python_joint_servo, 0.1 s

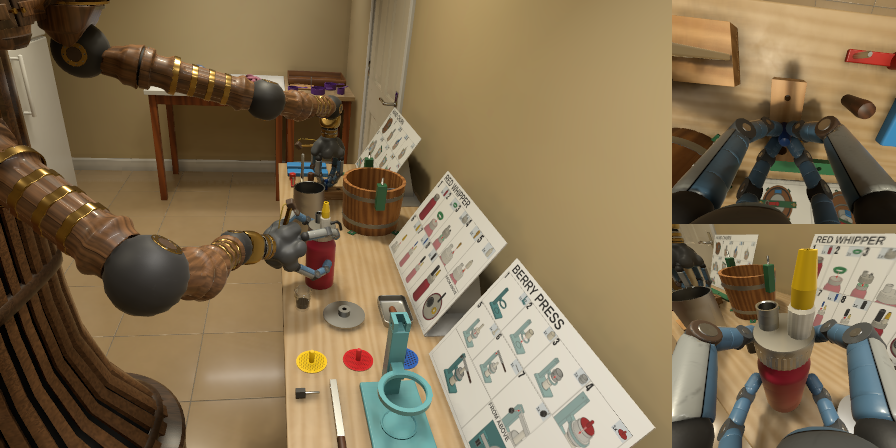R joints 27 71 -123 107 152 40 59, 671 177 128, 62 71 -32, 38 -64 -67, 96, tips 0 -59 178, 58 1 178, 5 57 178, -56 -6 177. L joints 13 75 96 57 -81 -77 -102, 659 743 64, 0 -1 -100, -86 50 0, 14, tips 0 18 178, 16 0 179, 0 -16 179, -17 1 178. Torso joints 394. Base. Camera 725 -922 783, -1 88 -47, 100 4 6
right.servo_j([0.469, 1.234, -2.139, 1.863, 2.653, 0.706, 1.026])
right.gripper.move(0.096)
right.move_thumb(0.000, -0.059, 0.178)
right.move_index(0.058, 0.001, 0.178)
right.move_middle(0.005, 0.057, 0.178)
right.move_ring(-0.056, -0.006, 0.177)
left.servo_j([0.221, 1.310, 1.682, 0.997, -1.407, -1.342, -1.782])
left.gripper.move(0.014)
left.move_thumb(0.000, 0.018, 0.178)
left.move_index(0.016, 0.000, 0.179)
left.move_middle(0.000, -0.016, 0.179)
left.move_ring(-0.017, 0.001, 0.178)
torso.move(0.394)
base.move(0.000, 0.000, 0.000)

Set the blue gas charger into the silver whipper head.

right.servo_j([0.474, 1.222, -2.138, 1.858, 2.631, 0.705, 1.030])
right.gripper.move(0.081)
right.move_thumb(0.002, -0.038, 0.172)
right.move_index(0.028, -0.018, 0.167)
right.move_middle(-0.017, 0.030, 0.168)
right.move_ring(-0.030, 0.017, 0.168)
left.servo_j([0.216, 1.313, 1.680, 1.006, -1.406, -1.344, -1.773])
left.gripper.move(0.000)
left.move_thumb(0.000, 0.009, 0.173)
left.move_index(0.002, 0.000, 0.170)
left.move_middle(0.000, -0.001, 0.170)
left.move_ring(-0.004, 0.000, 0.171)
